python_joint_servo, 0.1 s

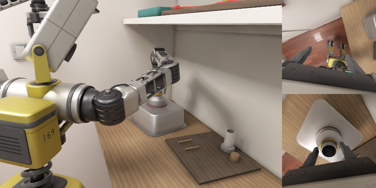R joints 104 31 -99 54 -79 96 -163, 579 -270 1037, 0 0 -100, 10 -100 0, 70. L joints -13 147 50 81 146 -113 37, 333 228 1318, 0 0 -100, 0 -100 0, 110. Torso joints 397. Base. Camera -468 -459 1388, 91 25 -33, 26 -96 1
right.servo_j([1.817, 0.550, -1.724, 0.945, -1.385, 1.676, -2.850])
right.gripper.move(0.070)
left.servo_j([-0.220, 2.558, 0.872, 1.419, 2.550, -1.971, 0.640])
left.gripper.move(0.110)
torso.move(0.397)
base.move(0.000, 0.000, 0.000)

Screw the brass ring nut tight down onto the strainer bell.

right.gripper.move(0.063)
